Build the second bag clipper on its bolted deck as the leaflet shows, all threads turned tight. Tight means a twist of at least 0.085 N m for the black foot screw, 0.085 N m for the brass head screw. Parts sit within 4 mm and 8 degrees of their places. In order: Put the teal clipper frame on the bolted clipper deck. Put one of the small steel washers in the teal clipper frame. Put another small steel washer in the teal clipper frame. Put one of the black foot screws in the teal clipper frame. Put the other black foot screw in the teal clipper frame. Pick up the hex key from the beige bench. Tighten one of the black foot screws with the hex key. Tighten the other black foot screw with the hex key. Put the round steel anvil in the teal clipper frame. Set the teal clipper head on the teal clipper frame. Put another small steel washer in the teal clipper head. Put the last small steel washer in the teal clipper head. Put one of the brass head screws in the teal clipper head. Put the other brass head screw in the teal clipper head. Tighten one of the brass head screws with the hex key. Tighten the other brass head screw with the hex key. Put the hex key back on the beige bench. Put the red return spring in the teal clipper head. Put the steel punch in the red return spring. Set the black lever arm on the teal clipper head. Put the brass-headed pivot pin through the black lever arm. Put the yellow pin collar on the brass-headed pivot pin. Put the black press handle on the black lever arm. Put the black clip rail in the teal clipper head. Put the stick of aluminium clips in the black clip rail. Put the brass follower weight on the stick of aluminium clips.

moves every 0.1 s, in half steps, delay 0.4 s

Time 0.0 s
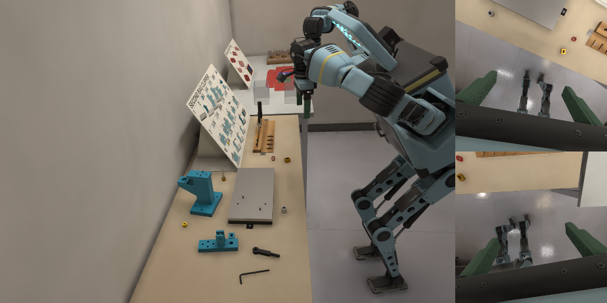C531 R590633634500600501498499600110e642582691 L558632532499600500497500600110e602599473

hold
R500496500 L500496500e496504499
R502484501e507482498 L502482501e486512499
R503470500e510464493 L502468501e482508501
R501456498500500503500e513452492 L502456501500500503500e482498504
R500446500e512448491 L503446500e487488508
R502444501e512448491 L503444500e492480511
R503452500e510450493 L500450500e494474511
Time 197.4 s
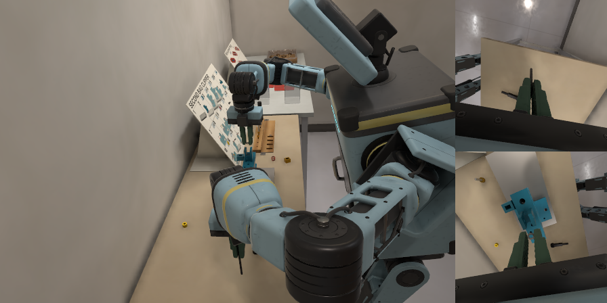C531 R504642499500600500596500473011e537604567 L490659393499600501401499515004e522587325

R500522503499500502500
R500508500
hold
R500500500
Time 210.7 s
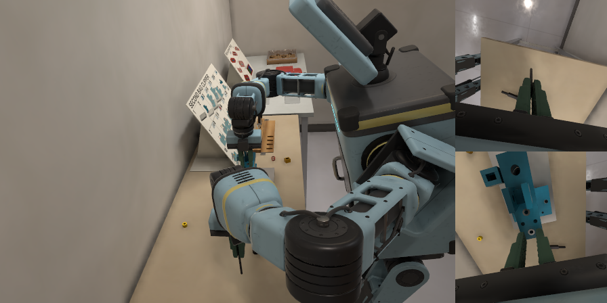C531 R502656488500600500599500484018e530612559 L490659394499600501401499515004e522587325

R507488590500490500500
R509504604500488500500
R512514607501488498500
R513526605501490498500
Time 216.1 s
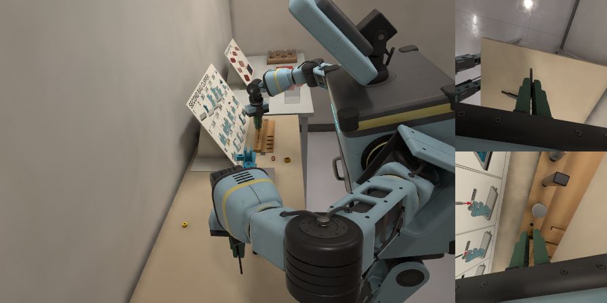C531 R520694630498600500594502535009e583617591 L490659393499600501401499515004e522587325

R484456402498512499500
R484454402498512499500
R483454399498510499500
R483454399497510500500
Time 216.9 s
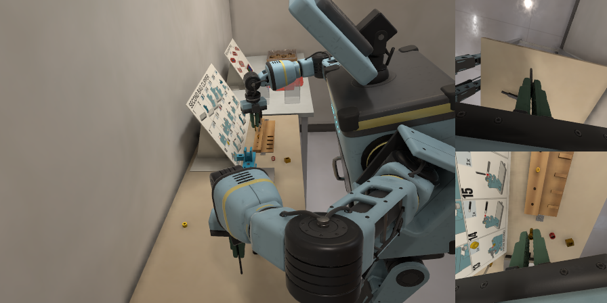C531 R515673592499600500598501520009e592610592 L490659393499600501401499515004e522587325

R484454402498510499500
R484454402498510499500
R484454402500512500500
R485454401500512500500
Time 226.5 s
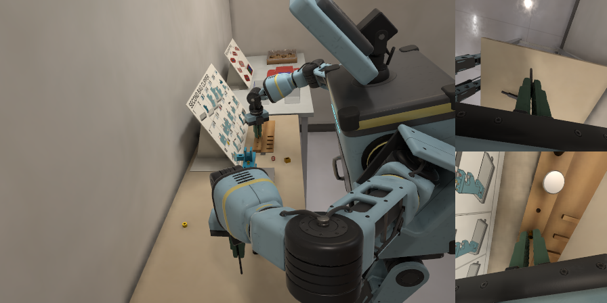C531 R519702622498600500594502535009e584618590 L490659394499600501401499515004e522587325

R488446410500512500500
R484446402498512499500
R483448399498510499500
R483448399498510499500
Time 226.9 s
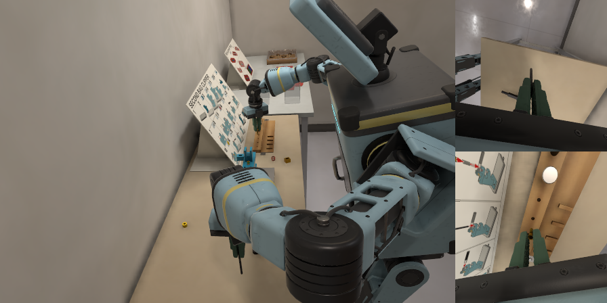C531 R518691617498600500594502534009e589614592 L490659394499600501401499515004e522587325

R483448399498512499500
R483448399498512499500
R483448399500512500500
R483448399500510500500e462492497
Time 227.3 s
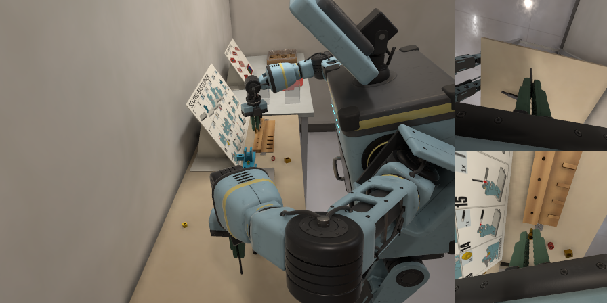C531 R516679596498600500597502526009e592611592 L490659393499600501401499515004e522587325

R483448399498510499500
R483448399498512499500
R483448399498512499500
R485448401500512500500
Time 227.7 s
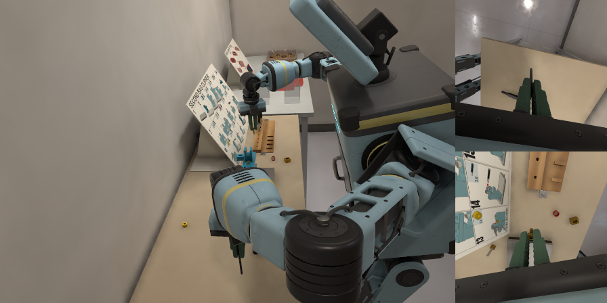C531 R513668575499600500599501517009e588611592 L490659393499600501401499515004e522587325

R483446399499512502500
R483446399497510500500e425482473
R483448399498510499500e420476467
R483450399500512500500
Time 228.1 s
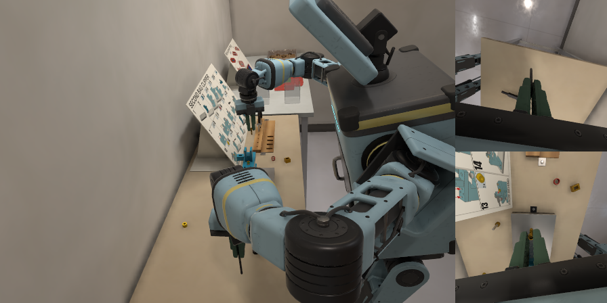C531 R510658556499600500600501510009e577609590 L490659393499600501401499515004e522587325

R483450399500512500500
R485454398500512500500
R486472394498512499500e426460442
R488496390500512500500e432462438
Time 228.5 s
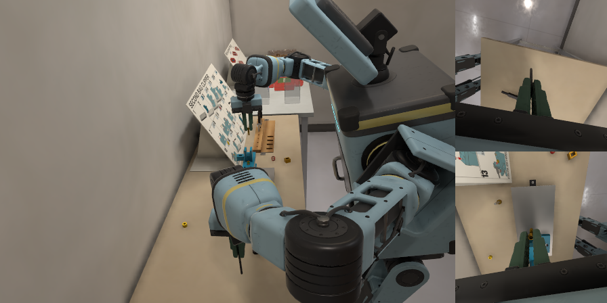C531 R506645531499600500600501501009e560606584 L490659394499600501401499515004e522587325

R491522396499512502500e437486437
R494542405499510502500
R496554436497506500500
R498558466
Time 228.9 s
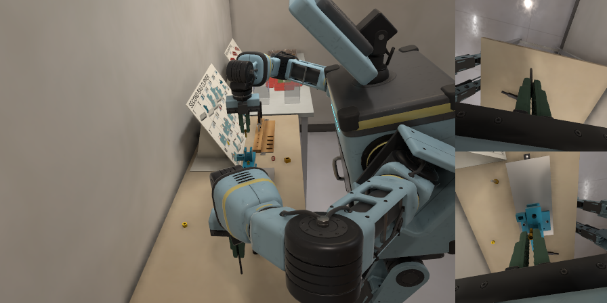C531 R504636512499600500600501493009e543600572 L490659394499600501401499515004e522587325

R500554487
R500544497500500500500
R500526500
hold
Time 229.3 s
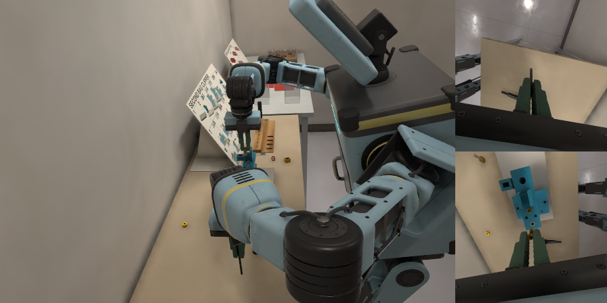C531 R502643490499600500599501484009e531600560 L490659393499600501401499515004e522587325

hold
hold
hold
R500508500500502503500
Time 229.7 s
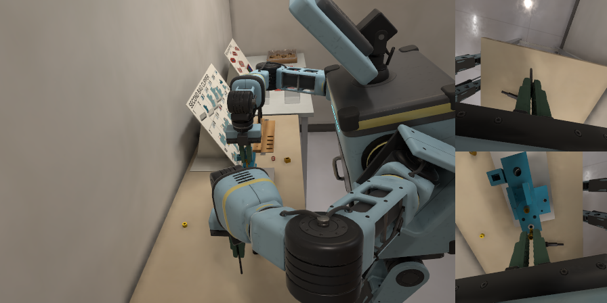C531 R502652488500600500599500484009e530605559 L490659394499600501401499515004e522587325

R500514500
R500516500
R499512502
hold
R500502500
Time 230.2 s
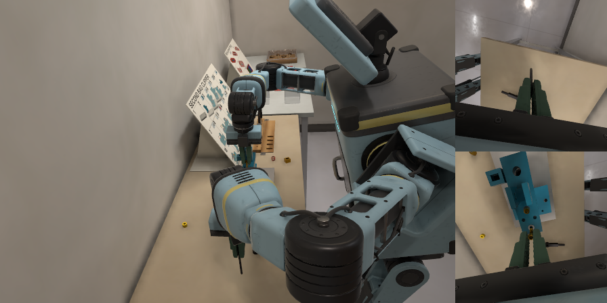C531 R502654488499600500599501483009e530605559 L490659393499600501401499515004e522587325

hold
hold
R500510500
R500518500
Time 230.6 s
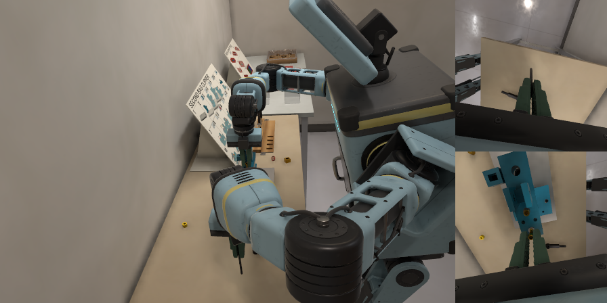C531 R502656488498600500599502483009e530607559 L490659393499600501401499515004e522587325

R500520500
R500514500
R500508500
hold
hold
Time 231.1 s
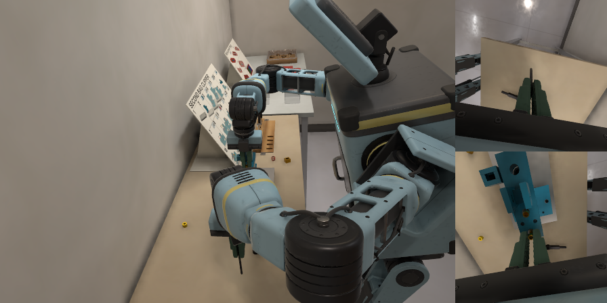C531 R502658488499600500599501483009e530608559 L490659393499600501401499515004e522587325

R499500502500500500510
R499500502500500500507
hold
hold
R501500498
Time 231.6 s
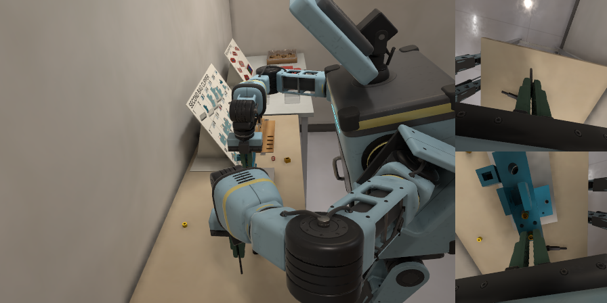C531 R502660488499600500599501483009e530609559 L490659393499600501401499515004e522587325

hold
hold
hold
R500484500
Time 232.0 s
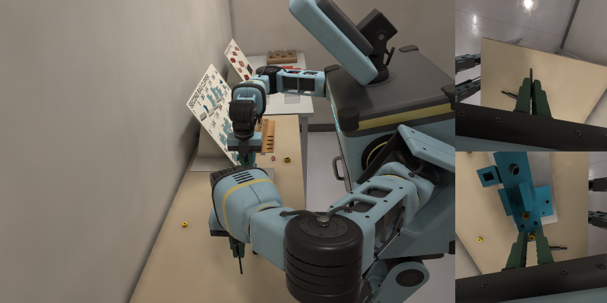C531 R501660488499600500599501483016e531609559 L490659393499600501401499515004e522587325

R500464500
R500438500
R500424500
R500426500e500454497
R500442500
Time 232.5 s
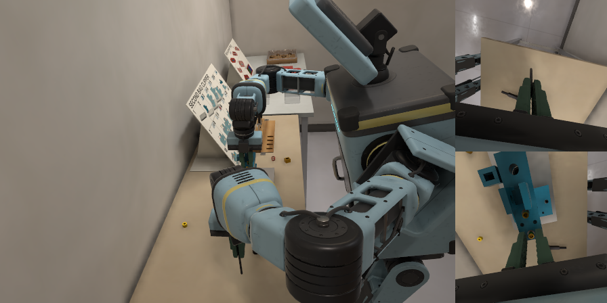C531 R502657488499600500599501483016e530608559 L490659394499600501401499515004e522587325

R500466500
hold
hold
hold
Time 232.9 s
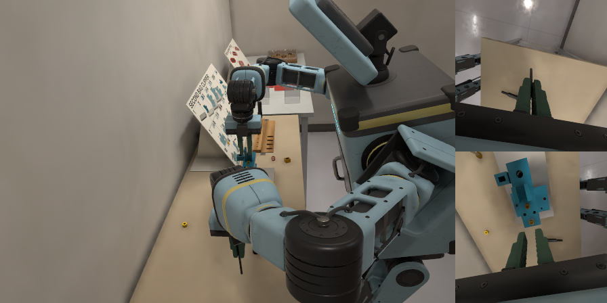C531 R502644488498600500599502483016e530600559 L490659393499600501401499515004e522587325

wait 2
B502495500
B505487500
B508479500
B510473501
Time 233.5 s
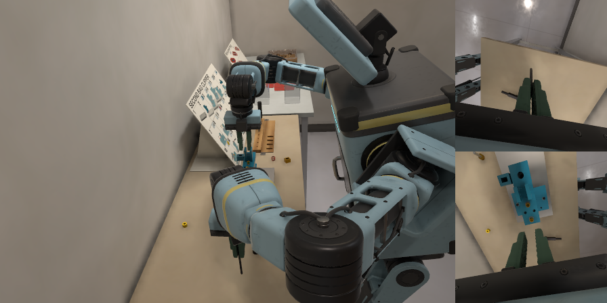C531 R502640488499600500599501483016e530598559 L490659393499600501401499515004e522587325

B511471501
B511472500
B510476500
B507483500
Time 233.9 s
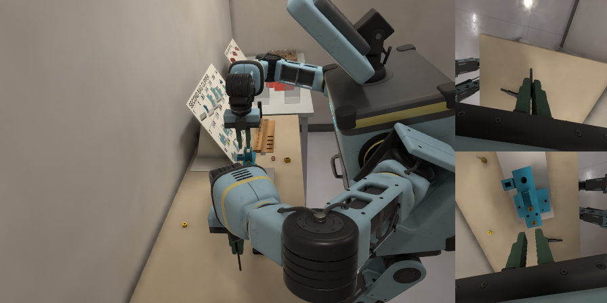C531 R501640491499600500599501483016e529598563 L489659396499600502401498515004e521587330

hold
hold
hold
hold
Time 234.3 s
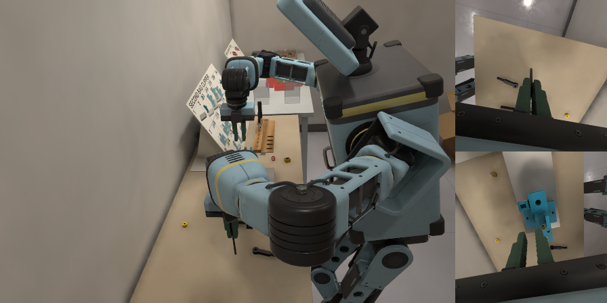C531 R498640506499600500599501484016e526598576 L486659411499600501401499515004e519587342

hold
hold
hold
hold
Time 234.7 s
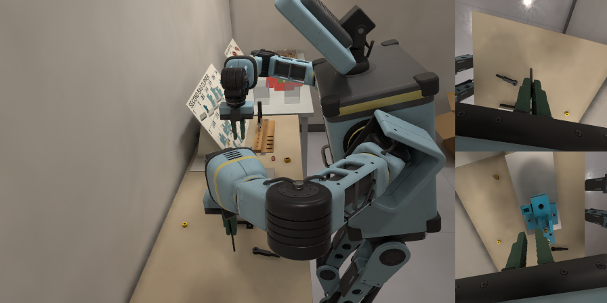C531 R498640507499600500599501484016e526598578 L486659412499600501401499515004e518587344

R504504518 L504494521500484500500
R509512544 L510486550500464500500
R516518572 L515476579500446500500
R521522589 L519470597500432500500e453456578
